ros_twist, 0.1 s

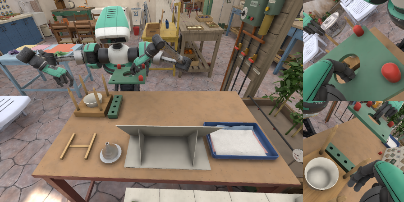R 456 -250 253, -1 -1 -100, -18 98 0, 33, tips 15 23 125, 24 71 126, 6 71 126, -10 40 66, -21 39 59. L 372 191 267, -1 -1 -100, 2 100 -1, 57, tips 15 -11 124, 24 -83 126, 7 -83 125, -10 -43 56, -22 -42 51. Base. Camera 1163 283 696, -77 -3 -63, -2 100 -3

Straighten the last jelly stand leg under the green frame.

right_twist: {linear: {x: -0.001, y: -0.010, z: 0.048}, angular: {x: 0.00, y: 0.00, z: 0.00}}
right_gripper: {position: 0.033}
right_thumb: {thumb_x: 0.000, thumb_y: 0.000, thumb_z: 0.000}
right_index: {index_x: 0.000, index_y: 0.000, index_z: 0.000}
right_middle: {middle_x: 0.000, middle_y: 0.000, middle_z: 0.000}
right_ring: {ring_x: 0.000, ring_y: 0.000, ring_z: 0.000}
right_little: {little_x: 0.000, little_y: 0.000, little_z: 0.000}
left_twist: {linear: {x: 0.002, y: -0.147, z: 0.001}, angular: {x: 0.00, y: 0.00, z: 0.00}}
left_gripper: {position: 0.043}
left_thumb: {thumb_x: 0.000, thumb_y: 0.000, thumb_z: 0.000}
left_index: {index_x: 0.000, index_y: 0.000, index_z: 0.000}
left_middle: {middle_x: 0.000, middle_y: 0.000, middle_z: 0.000}
left_ring: {ring_x: 0.000, ring_y: 0.000, ring_z: 0.000}
left_little: {little_x: 0.000, little_y: 0.000, little_z: 0.000}
cmd_vel: {linear: {x: 0.000, y: 0.000}, angular: {z: 0.00}}
